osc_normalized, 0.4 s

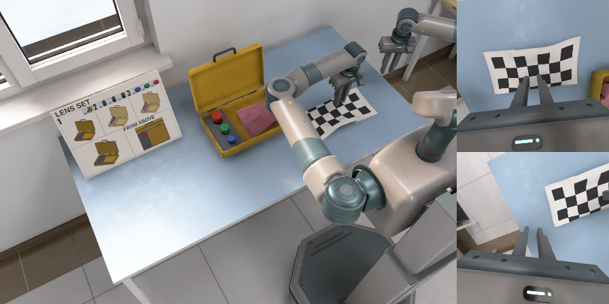R 556 -402 128, 0 0 -100, 50 87 0, 22. L 543 -162 87, 0 0 -100, -1 100 0, 22. Base. Camera -238 726 1432, 49 -23 -84, -47 -88 -3

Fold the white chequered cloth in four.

[0.000, 0.000, 0.000, 0.000, 0.000, 0.000, 0.65, -0.003, 0.006, -0.139, -0.001, 0.004, 0.001, 0.03, 0.000, 0.000, 0.000]
